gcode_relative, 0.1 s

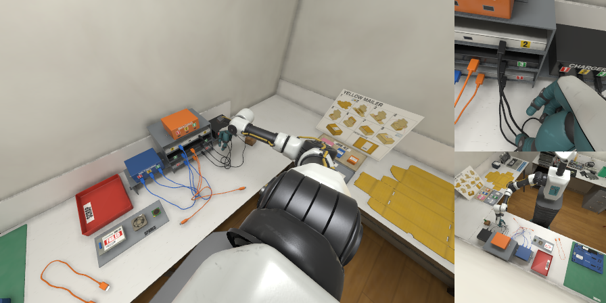R 429 -478 157, -3 45 -89, 87 -44 -25, 17, tips 15 25 124, 15 70 126, 6 44 74, -10 40 66, -21 39 59. Base. Head -50 48. Camera 41 -67 748, 43 -51 -75, -77 -64 0

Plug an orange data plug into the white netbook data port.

G91 G1 X-6.5 Y8.5 Z-0.7 A0.7 B0.3 C3.8 S17.0
